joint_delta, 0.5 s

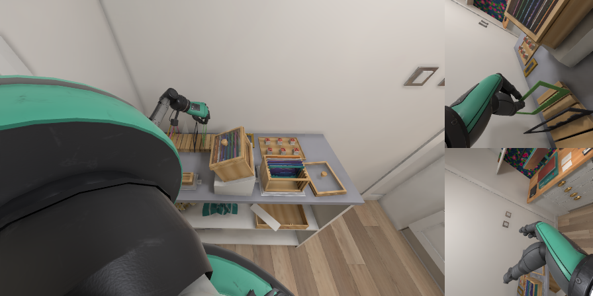R joints -2 39 48 122 -93 70 -97, 417 -383 556, 52 86 3, 82 -48 -32, 96, tips 15 -12 123, 21 106 124, 4 106 125, -13 107 122, -28 104 102. L joints 11 40 28 64 70 -70 -95, 461 593 160, 35 22 -91, -71 70 -10, 0, tips 15 -42 124, 17 -54 126, 6 -44 68, -9 -40 61, -21 -40 55. Torso joints 449. Base. Head 45 46. Camera 57 57 669, 49 49 -72, 71 -71 0

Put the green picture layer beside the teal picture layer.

R501501499498500499499500 L512501463665412501744500t501492498i501508498m500500499r499499498l500499498 B500500500 E500500
